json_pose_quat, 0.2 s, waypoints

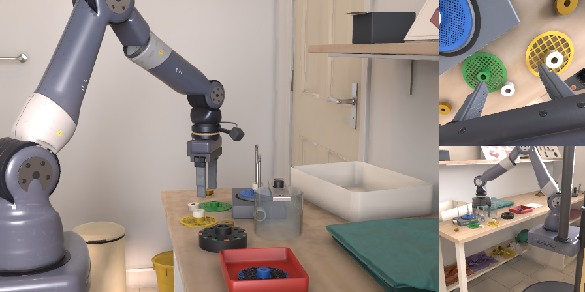R 460 236 62, 1 -1 -100, -48 -88 0, 80. Camera 162 -1097 391, 24 96 -16, 97 -24 0
{"arm": {"position": [0.460, 0.236, 0.062], "rotation": [0.003, 0.968, -0.250, 0.003], "gripper": 0.080}}

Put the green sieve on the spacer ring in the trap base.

{"arm": {"position": [0.477, 0.267, 0.060], "rotation": [-0.001, 0.985, -0.175, 0.003], "gripper": 0.045}}
